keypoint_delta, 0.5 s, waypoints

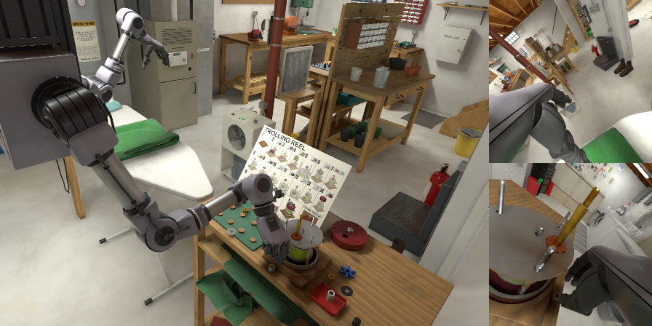R 148 743 717, -1 100 0, 55 0 -84, 22, tips 15 28 124, 22 65 125, 5 66 125, -11 40 66, -27 38 60. L -378 390 1489, 0 100 0, -73 0 -68, 96, tips 15 12 123, 26 -105 124, 5 -106 125, -16 -106 122, -40 -102 103. Base. Camera 805, 4 51 86, 100 -7 0

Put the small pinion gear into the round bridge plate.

R500514499498501504503501497t500500499i500502500m500500500r500500499l500500500 Lt500500500 B500500500
